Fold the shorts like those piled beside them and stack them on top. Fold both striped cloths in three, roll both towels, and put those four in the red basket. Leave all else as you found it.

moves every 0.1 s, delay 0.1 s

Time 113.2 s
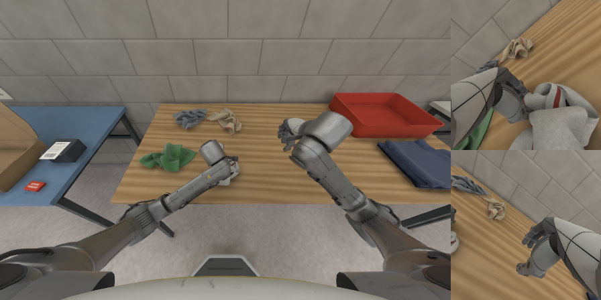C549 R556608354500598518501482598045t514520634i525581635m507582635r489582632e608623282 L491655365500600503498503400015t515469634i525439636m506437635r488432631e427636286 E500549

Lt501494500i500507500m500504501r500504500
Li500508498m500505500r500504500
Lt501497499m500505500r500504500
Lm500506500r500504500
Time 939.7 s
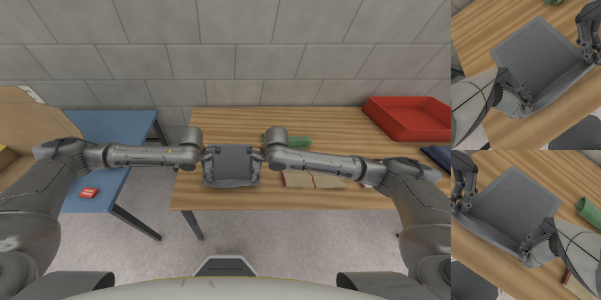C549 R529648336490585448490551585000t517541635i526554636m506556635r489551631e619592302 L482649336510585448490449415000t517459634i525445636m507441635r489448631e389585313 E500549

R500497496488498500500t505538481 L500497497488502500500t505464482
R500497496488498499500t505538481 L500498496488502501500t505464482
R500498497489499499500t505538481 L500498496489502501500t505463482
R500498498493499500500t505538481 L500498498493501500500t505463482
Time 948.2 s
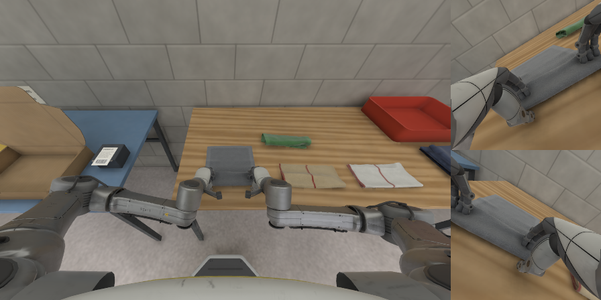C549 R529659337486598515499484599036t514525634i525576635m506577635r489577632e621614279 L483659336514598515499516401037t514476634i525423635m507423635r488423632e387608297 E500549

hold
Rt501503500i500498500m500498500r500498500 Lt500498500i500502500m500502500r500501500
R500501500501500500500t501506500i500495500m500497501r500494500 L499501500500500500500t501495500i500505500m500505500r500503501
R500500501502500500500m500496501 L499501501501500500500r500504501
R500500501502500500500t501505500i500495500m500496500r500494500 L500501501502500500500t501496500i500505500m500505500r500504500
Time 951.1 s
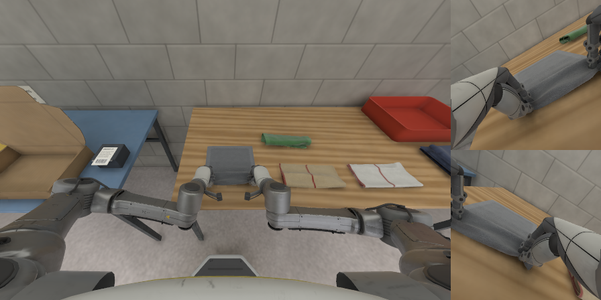C549 R529657340485596523500477597000t517541635i525555636m507560636r489552632e621615278 L483658339514596523500523403001t517461635i525446636m508442635r488448631e388610297 E500549

R501492502487498499500t505539481 L499492503487502501500t505463482
R500491502487498499500t505539481 L499491502487502501500t505463483
R500490503487498500500t505539481 L499491502487502501500t505463482
R501492504487498500500t505538481 L499491504487502500500t505463483
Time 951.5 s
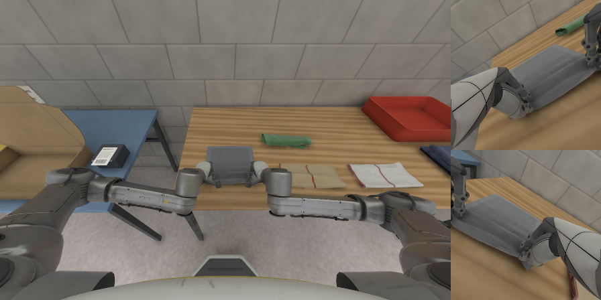C549 R529655340486599504497495600000t517542635i525555636m506559635r489551631e621609284 L483655339514599504497504400001t517461635i525446636m508442635r488448631e386603301 E500549

R501493505486498499500t505538481 L499493505486502500500t505463483e499476516
R501493506485498499500t505538481 L500493506486502501500t505463483
R500493507485498499500t505538481e497477523 L499493507486502501500t505463482
R500494507486498499500t505538481e497478521 L499493507486502501500t505463482
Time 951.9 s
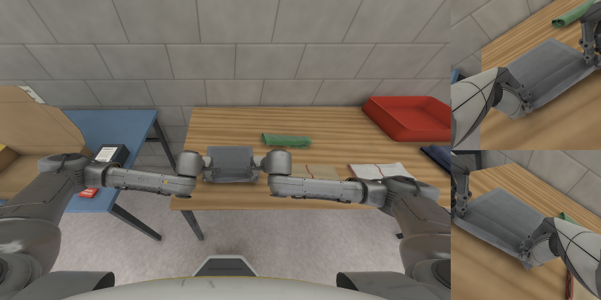C549 R529652341487598484495516599000t517542635i525555636m506559635r489551631e621602292 L483652341513598484495485401001t517461635i525446636m508442635r488448631e386594307 E500549

R501493506486498499500t505538481 L499494507485502501500t505463482
R501494506486498499500t505538481 L499494506485502501500t505463482
R501494507486498499500t505538481 L499494507486502500500t505463482
R500495508486498500500t505538481 L499496508486502500500t505463482
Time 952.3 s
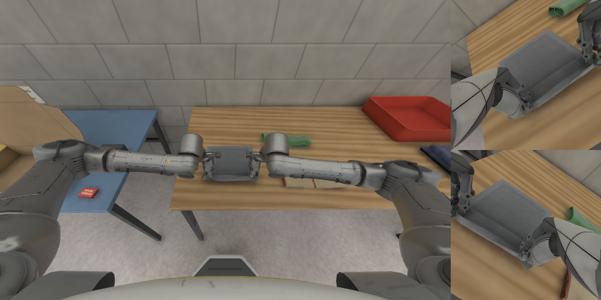C549 R529650343489593464492535593000t517542635i526555636m506559635r489551631e620594300 L482650343512592464492464407001t517461635i525446635m508442635r489449631e388586312 E500549

R500496509486498500500t505538481 L499497509486502501500t505463482
R500498509486498499500t505538481 L499498509486502501500t505463482
R501498509486498499500t505538481 L499498509487503501500t505463482
R501498509487498499500t505538481 L499498509487502501500t505463482
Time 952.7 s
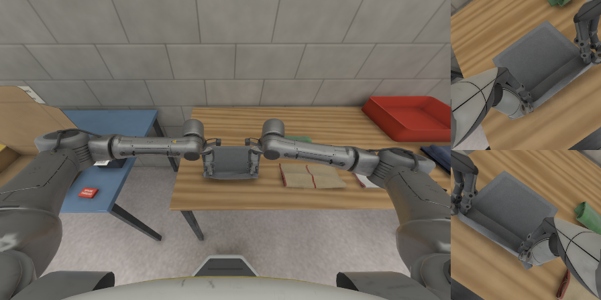C549 R529649346490583446490554584000t517542635i526555636m506559635r489551631e616589306 L482649345510583445490446416001t517461635i525446635m508443635r489449631e391581316 E500549

R501498509487498499500t505538481 L499498509487502501500t505463482
R501499509486498499500t505538481 L499499509486502501500t505463482
R501499509487498499500t505538481 L499499508487502501500t505463482
R501499506492499499500t505538481 L498499505492502501500t505463482
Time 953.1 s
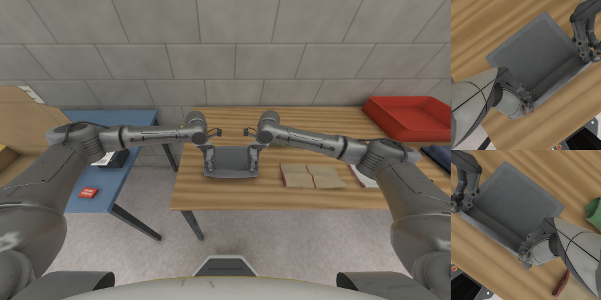C549 R529648349492571430488569571000t517543635i526555636m506559635r489551631e610586312 L483648348508571430488431429001t517461635i525447635m508443635r489449631e397578321 E500549

Rt505538481 Lt505463482
R501499499t505538481 L498499499t505463482
Rt505538481 Lt505463482
Rt505538481 Lt505463482
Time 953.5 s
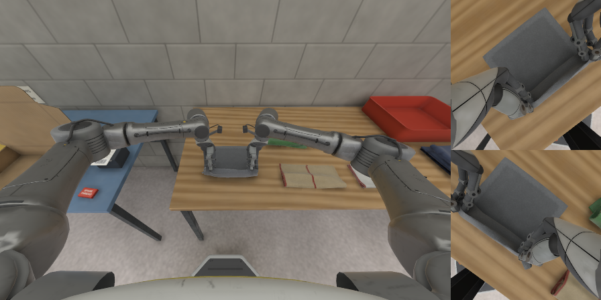C549 R529647349493567426487573568000t517543635i526555636m506559635r489551631e607585314 L483647349507568427487428432001t517461635i525447635m508443635r489449631e400578322 E500549

Rt505538481 Lt505463482
Rt505538481 L498501501500500500500t505463482
R501501503499500500500t505538481 L498502503499500500500t505463482
R501502507498500500500t505538481 L499502506498500501500t505463482
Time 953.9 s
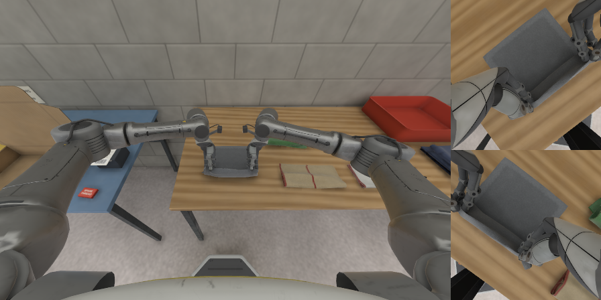C549 R529647350493567426487573568000t517543635i526555636m506559635r489551631e607585314 L483647349507567426487427432001t517461635i525447635m508443635r489449631e400578322 E500549

R501502509498500500500t505538481 L499503509497501501500t505463482
R501503509498500499500t505538481 L499503509497501500500t505463482
R501503509497499499500t505538481 L499503509498500500500t505463482
R500502509497499499500t505538481 L499503509498500501500t505463482
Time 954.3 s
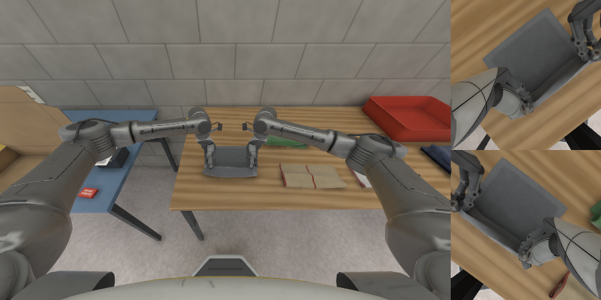C549 R529648353493564424487575565000t517543635i526555636m506559635r489551631e604586316 L483648353507564423487425436001t517461635i525447635m508443635r489449631e403578323 E500549

R500502508497500499500t505538481 L499503509497501501500t505463482
R501503508498500500500t505538481 L499503508t505463482
R501504508t505538481 L499504508499500500500t505463482
R501505508t505537481 L498505507t505463482
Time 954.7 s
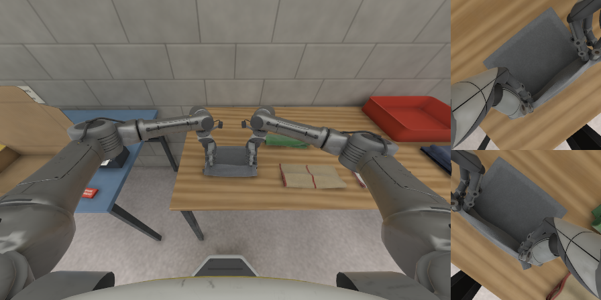C549 R529649357493561421487578561000t517543635i526555636m506559635r489551631e600586318 L483650356506561421487422439000t517461635i525447635m508443635r489449631e407579325 E500549

R501506507t505537481 L498506507t505463482
R501506507t505537481 L498506507t505463482
R501506507500500499500t505538481 L499507507t505463482
R501507507t505537481 L499507507t505463482
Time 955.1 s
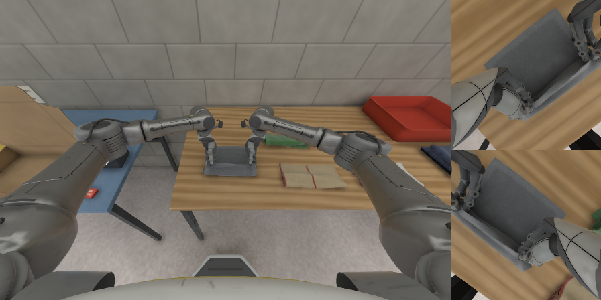C549 R529652360493561421487578561000t517543635i526555636m506559635r489551631e597586319 L483652360507561421487422439000t517461635i525447635m508443635r489449631e410580325 E500549

R501507507t505537481 L498507507t505463482
R501506506t505537481 L498506507t505463482
R501503504t505538481 Lt505463482
Rt505538481 L498501501t505463482
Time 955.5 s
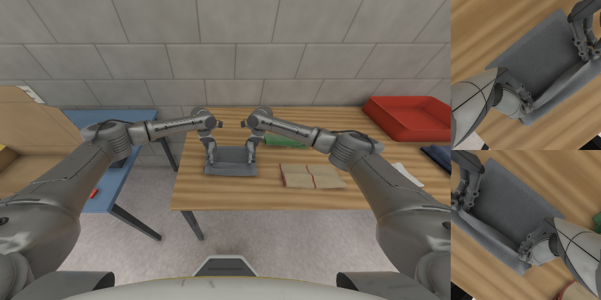C549 R529654363494560421487578561000t517543635i526555636m506559635r489551631e594587320 L483655363507561421487422439000t517461635i525447635m508443635r489449631e413581326 E500549

Rt505537481 Lt505463482
Rt505537481 Lt505463482
Rt505537482 Lt505464483i495521490
R502500498501500500500t503526488i496487494m500495497r500505501 L498499499501501501500t503473488i497512494m498505497r500495501e503497502
R502499498502500500500t500504496i499505500m500505500r500515501 L498498498502501501500t500493496i500495499m499494499r500485501e501495502
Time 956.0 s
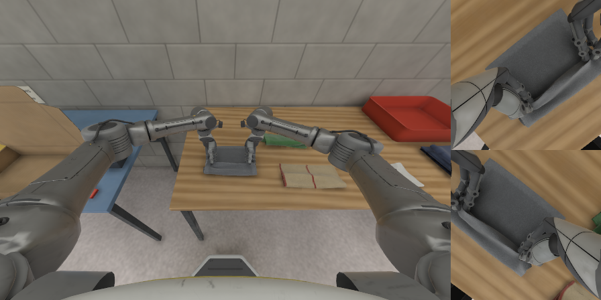C549 R529654363494561421487578561000t517543635i526555636m506559635r489552631e593587321 L483655363507561421487422439001t516462635i524447635m508443635r489449631e413582326 E500549

R502498498503500499500t498488499i500513500m500512501r500517500 L499497498502500500500t499507499i500484501m499487500r500483500e499498500
R501497497t498485500i500515500m500512501r500512499 L498498497502499500500t498510500i500483500m500486501
R500498497502500500500t497484501i500513499r500508499 L499498497502500500500t498513501i500485499m500489501r500492500
R499497498t499494500i500505499m500503500 L499497497502500500500t499506501i500494500m500496501
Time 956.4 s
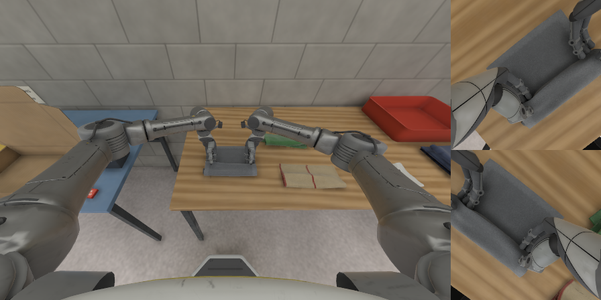C549 R529654363494563423487576563022t516532634i525570636m506571635r489568631e595587320 L482654363506563423487424437021t516468634i524431636m506430635r488432631e412580326 E500549

R500497498502501500500t500499500 L500497498502500500500t500501500i500499500r500497500
R500497498503501500500 L500498498502500500500
R500498499504501500500t500501500i500499500 L500498500504499500500
R500497502505500500500 L500497502505499500500
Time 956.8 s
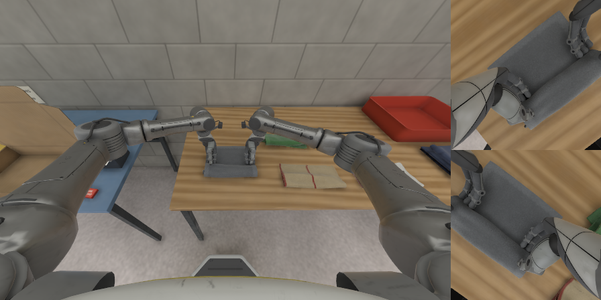C549 R529653362493566425488574566027t515529634i525572635m506572635r489572631e597587319 L482654362506565425487426435027t515471634i524428635m506428636r488428631e410580325 E500549

R500497503506500500500 L499497503506499500500m500501500
R500496503507501500500e505496499 L499496503507499499500
R500492500510502501500 L499491500511499499500
R500486498514502501500 L499486498514498500500
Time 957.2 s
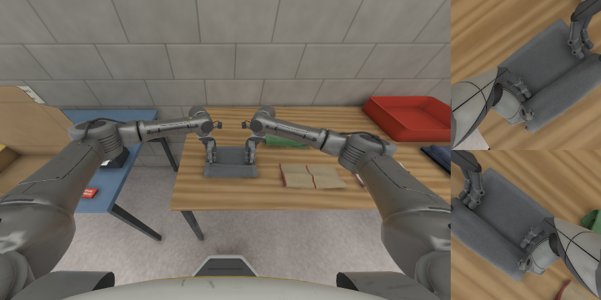C549 R529653364493572431488568573026t515529634i525572635m506572635r489572631e599586318 L482653364508572431488432428027t515471634i524428635m506428636r488428631e407579324 E500549

R501483496517502500500m500499500 L500483495516498500500
R501484494517503500500 L500484494517498499500
R500490491516503501500 L499490492516498499500
R500496489515502501500 L499497489515497499500
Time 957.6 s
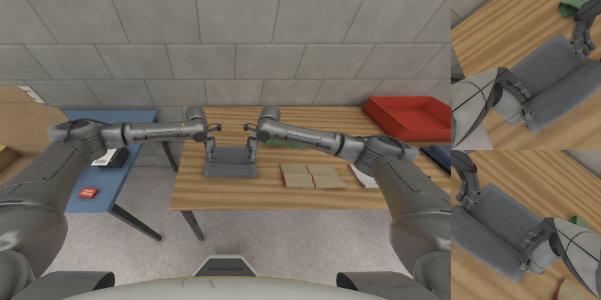C549 R529647364490586451491549587026t515529634i525572635m506571635r489572631e608585314 L482647364510586450490451413027t515471634i524428635m506429636r488428631e399577322 E500549

R500500487515502501500 L500500486515497499500
R500500486516502501500 L500500485516498499500e486511488
R500499486516502501500 L499500486516498499500e488512488
R499500486516502500500 L499500486516498499500
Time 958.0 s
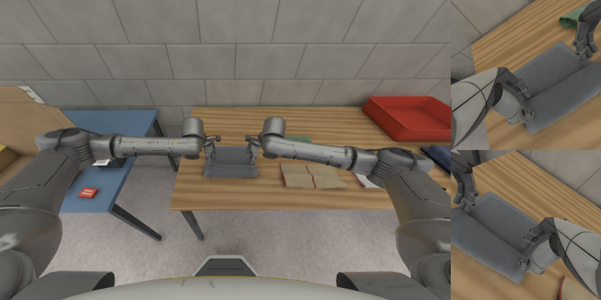C549 R529647360488595472493528596026t515529634i525572635m506571635r489572631e615589307 L482647360512595471493472404027t515471634i524428635m506429636r488428631e392580317 E500549

R500501486515502500500 L500501486515498499500
R500501486515502500500 L500501487515498500500
R500501487516503501500 L499501487516498500500
R500502487516503501500e504520481 L499502487516498499500
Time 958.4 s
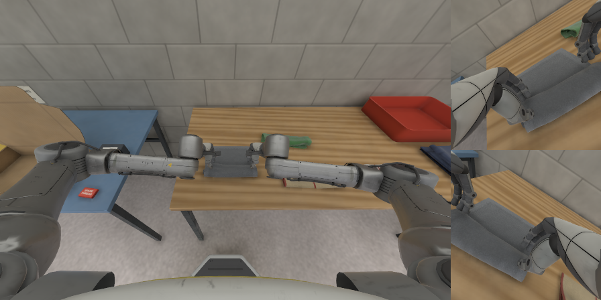C549 R529647356487599494496506600026t515529634i525572635m506571635r489572631e619596299 L482647356514599494495494400027t515471634i524428635m506429636r488428631e388587311 E500549

R500502487516502500500 L499502487516497499500
R500502488515502500500 L500502488515498500500e500519489
R499502492510501500500 L500502492510499500500
hold
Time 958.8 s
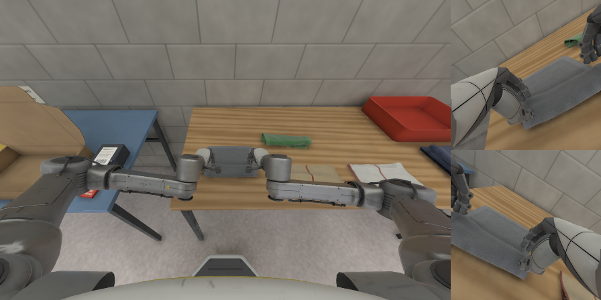C549 R529647352486598516499484599026t515529634i525572635m506571635r489572631e621604291 L482648352515598516498516401027t515471634i524428635m506429636r488428631e387596306 E500549

hold
hold
hold
hold
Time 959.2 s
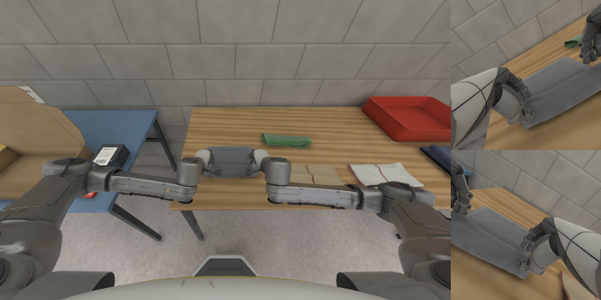C549 R529648352486597517499482598026t515529634i525572635m506571635r489572631e621605290 L482648352515597517499517402027t515471634i524428635m506429636r488428631e387597305 E500549

R499504494501500500500t499496500i500504500m500504500r500504500 L501503495501500500500t499504500i500497500m500496500r500496500
R499508490502501500500t499494500i500506500m500507500r500507500 L502508492502499500500t499506500i500494500m500493500r500493500
R499511489503501500500 L501511491503499500500
R499510490503500500500 L500511492
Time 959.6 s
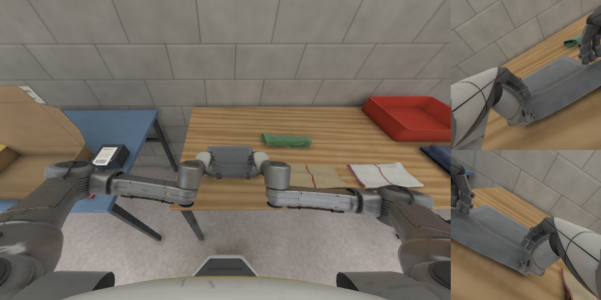C549 R529650350486597519500481598035t514525634i525576635m506576635r489577631e621607288 L483650350515597519499519402035t514475634i524424635m506424636r488423631e387599304 E500549

R499510493502500500500 L500511494502500500500
R500510496 L500510497
R500511499 L500510499
R500509500 L500509499e501501500
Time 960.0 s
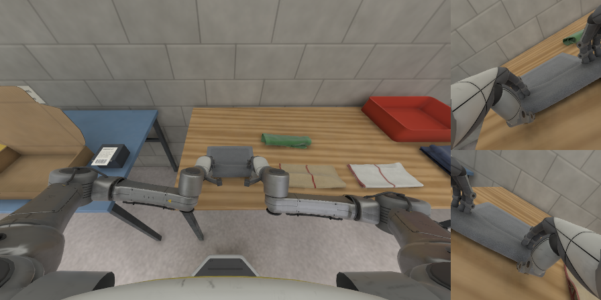C549 R529655348486597521500478598038t514524634i525578635m506578635r489579631e620611284 L483655349514597521499521402039t514476634i525422635m506422636r488421631e388603302 E500549

R500507499 L500507499
R500505499 L499505499
R500504499e500499501 L499504499
R500503499 L499503499
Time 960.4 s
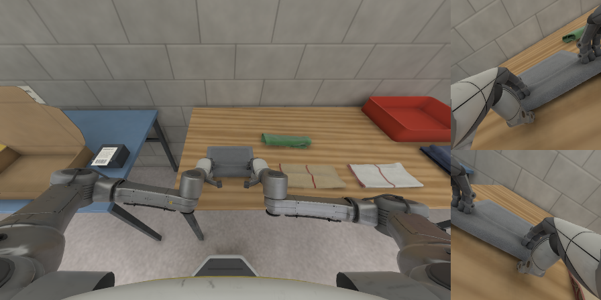C549 R529658348486597521500478598038t514524634i525578635m506578635r489579631e620612283 L483658349515597521499521402039t514477634i525422635m506422636r488421631e388604301 E500549

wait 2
Lt500501500
hold
Rt500502500i500498500m500498500r500499500 L500500500t500498500i500501500m500502499r500502500
R500500500t501505500i500495500m500495500r500496500 L500500501t501496500i500504500m500506499r500505500
R500500501501500500500 L500500501501500500500m500505500r500505500
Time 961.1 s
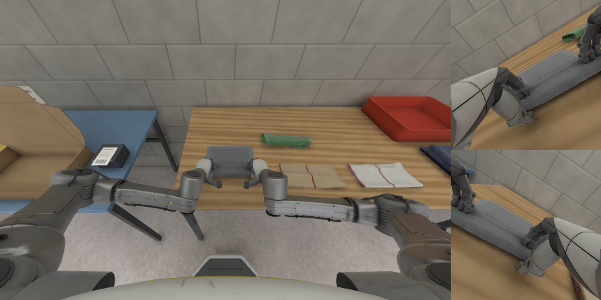C549 R529658348486597522500478598037t514525634i525577635m506578635r489578631e620612284 L483659349514597521499522402038t514476634i525422635m507422635r488421631e388605301 E500549

R500500501502500500500t501504500i500495500m500495500r500496500 L500500501502500500500t501496500i500504500m500504500r500505500
R500500501t501504500i500494500m500495500r500496500 L500500501i500504500m500504500r500505500
R499500501502501500500i500494500m500495500r500496500 L500500501502499500500t500497500i500504500m500505500r500506500
R499500501t500503500i500494500m500495500r500496500 L500499501t500497500i500505500r500506500
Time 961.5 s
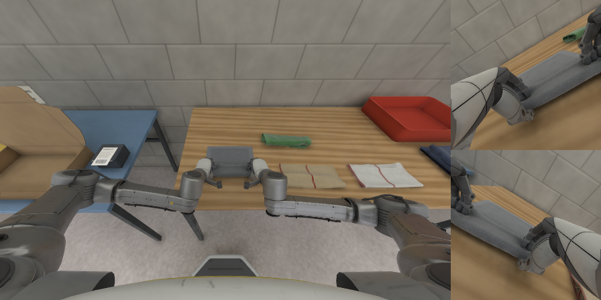C549 R529658349486596524500476597025t515530634i525571636m507573635r489573631e620612283 L483659350514596523499524403028t515471634i525427635m507428635r488427632e388605301 E500549

R500501501502500501500t500503500i500494500m500495500r500496500 L500500501502500500500t500497500i500505500m500505500r500506500
R500500501t501503500i499493500m500495500r500496500 L499500501502500500500t501496500i500505500m500505500r500506500
R500500501502500500500t501504500i499493499m500495500r500496500 L499500501502500500500i500505500m500505500r500506499
R500500501t501504500i500492499m500494500r500495500 L500500501502499499500t501496500i500505500m500505500r500507499
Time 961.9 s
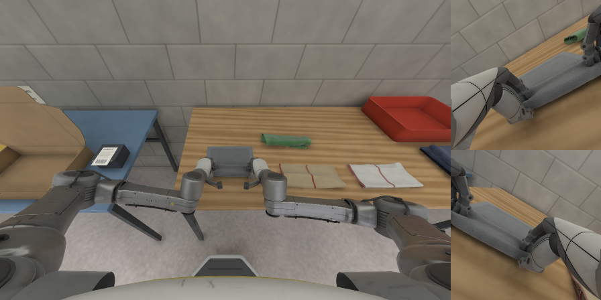C549 R529658350485595526500473596017t516533634i525565636m507568636r489569631e619613283 L483658351514595526500526404020t515469634i525433636m507433635r488434632e389606300 E500549

R500500501502501500500t501505500i500492499m500494500r500495500 L500500502502499499500t501495500i500506500m500505500r500507499
R500500501t501506500m500494500r500495500 Li500506500m500505500
Rt500502499i499492499m500493499r500495500 L500500501501500500500t501493500i500507500m500506500r500506500
Ri499492499m500493499r500495500 Lt500498499i500508499m500506499r500505500
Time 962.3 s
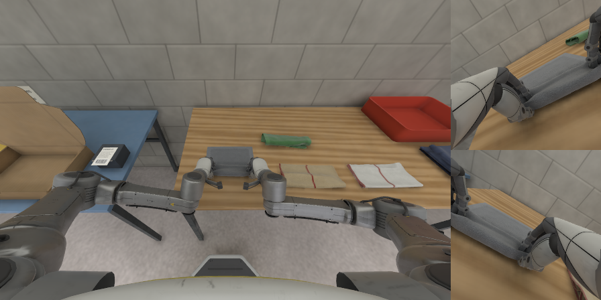C549 R529658351486595529501471596012t516533635i526559636m507563636r489563632e619614282 L483658352515595528501529404015t515468635i525437636m507438636r488440632e389606300 E500549

R500501500i499492498m500498499r500494500 Li500509499m500506499r500506500
Rt502518495i498492496m499495497r500492500 Li499509498m500507499r500507499
Rt504532490i496487494m499492496r500492499 Li499508498
Rt505541483i495483491m499490495 Li499504499m500506500
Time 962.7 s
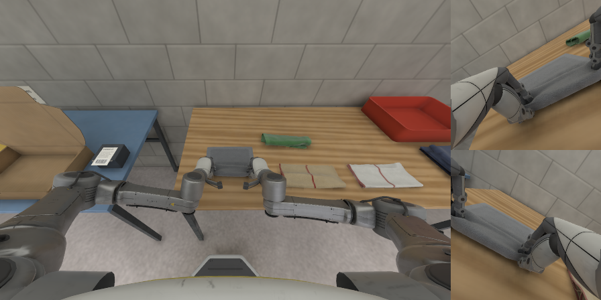C549 R529658351486595529501471596008t515532635i525553635m507560635r489558633e619614282 L483658352515595529501529404011t515471635i526444636m507443636r488445632e389606300 E500549

Rt505540483 Lt501488498i498506498m499503499
Rt505539483i496481490m499490496r500493497 Lt503474493i496513495m499506496
Rt505538483 Lt505462486i494520491m499510494
Rt505537483m500489495 Lt505460483i494522489m499512493
